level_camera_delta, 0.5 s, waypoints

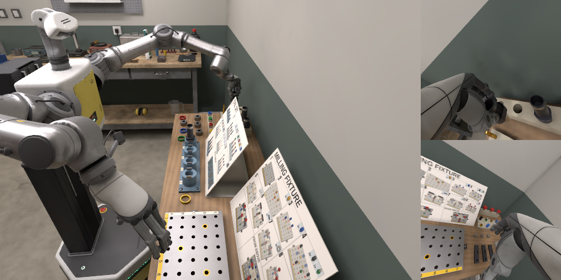R -143 441 323, 0 100 0, 86 0 -51, 104, tips 9 -10 133, 25 112 135, 7 113 135, -11 113 131. L 144 553 1335, 7 100 6, -69 9 -72, 21, tips 16 -32 134, 27 -69 135, 6 -69 135, -11 -64 131. Base. Camera 735, 0 55 84, 100 0 0

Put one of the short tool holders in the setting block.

R500500499500500500500 L395485336500500501485t503467487i496522492m500511495r500500500 B500500500
